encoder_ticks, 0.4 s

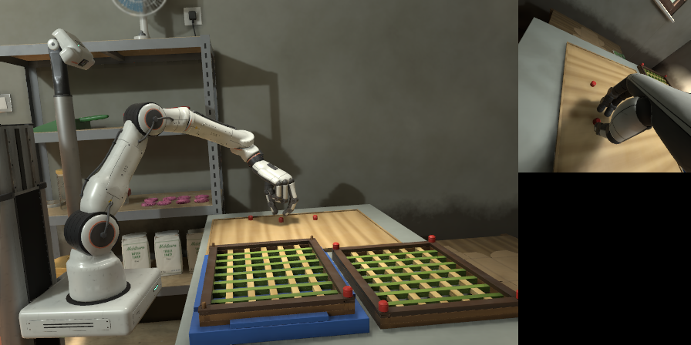R joints -50 27 83 -62 76 69, 579 421 814, 1 0 -100, 91 -40 1, 24, tips 21 44 177, 34 89 178, 9 89 178, -14 57 94, -30 55 84. Torso joints 291. Base. Camera 593 -1077 1171, -6 99 -14, 100 5 -6
1483,2358,2988,1348,2909,2828,24,21,44,177,34,89,178,9,89,178,-14,57,94,-30,55,84,291,0,0,2048

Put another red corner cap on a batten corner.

1482,2364,3012,1347,2883,2860,24,22,43,177,34,89,178,9,89,178,-14,57,93,-30,55,85,291,0,0,2048
